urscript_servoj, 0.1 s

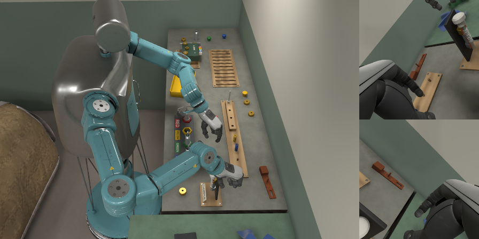R joints 75 74 -72 113 59 -61 44, 509 -359 167, -1 0 -100, 100 0 -1, 17, tips 15 25 124, 15 69 126, 6 44 74. L joints 68 7 -75 99 31 -78 51, 472 -98 129, 5 -4 -100, -83 55 -6, 20, tips 15 -22 125, 15 -71 125, 6 -43 72. Torso joints 305. Base. Camera 339 -998 1139, 0 71 -71, 100 -1 -1
servoj([1.3033, 1.2978, -1.2490, 1.9746, 1.0225, -1.0649, 0.7755]) # right
rq_move(211) # right
set_thumb([0.015, 0.025, 0.124]) # right
set_index([0.015, 0.069, 0.126]) # right
set_middle([0.006, 0.044, 0.074]) # right
servoj([1.1905, 0.1190, -1.3119, 1.7282, 0.5435, -1.3573, 0.8884]) # left
rq_move(203) # left
set_thumb([0.015, -0.022, 0.125]) # left
set_index([0.015, -0.071, 0.125]) # left
set_middle([0.006, -0.043, 0.072]) # left
set_torso([0.305])
set_base([0.000, 0.000, 0.0000])

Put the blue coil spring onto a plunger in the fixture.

servoj([1.2014, 0.1179, -1.2810, 1.5335, 0.5821, -1.2249, 0.7788]) # left
rq_move(204) # left
set_thumb([0.015, -0.023, 0.125]) # left
set_index([0.015, -0.070, 0.125]) # left
set_middle([0.006, -0.043, 0.074]) # left
set_base([0.000, 0.000, -0.0001])
